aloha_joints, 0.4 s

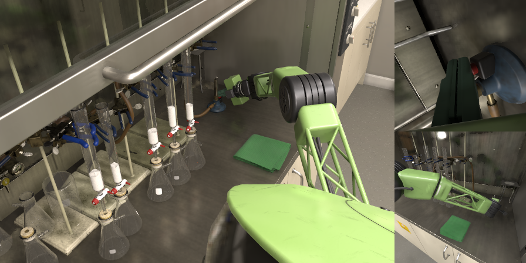R joints 1 58 63 83 34 -14, 1253 105 944, 69 54 -48, -38 -30 -88, 0. Torso joints 552. Base. Camera -179 390 1823, 80 -11 -59, -16 -99 -4
[0.026, 1.016, 1.097, 1.456, 0.600, -0.242, 0.00, 0.552, 0.000, 0.000, 0.000]

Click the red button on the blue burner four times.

[0.024, 1.011, 1.088, 1.402, 0.597, -0.188, 0.00, 0.551, 0.000, 0.000, 0.000]
